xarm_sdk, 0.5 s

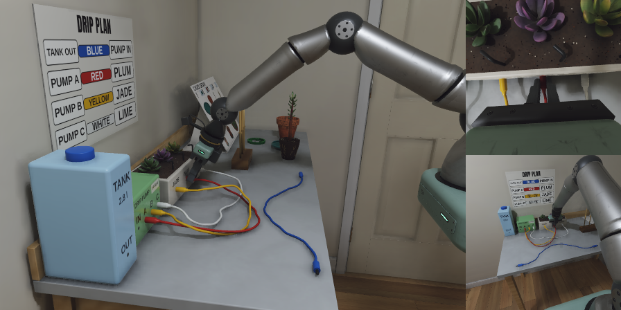R 762 -80 48, 42 -2 -91, -5 -100 0, 12. Base. Camera 498 887 435, 14 -94 -30, -99 -15 2
arm.set_servo_cartesian([762.1, -79.9, 47.9, 180.0, -25.0, -2.8])
arm.set_gripper_position(96)
base.move(0.0, 0.0, 0.0)

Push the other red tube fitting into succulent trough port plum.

arm.set_servo_cartesian([761.0, -79.0, 48.0, 180.0, -25.2, -2.7])
arm.set_gripper_position(238)
base.move(-0.1, 0.0, 0.0)
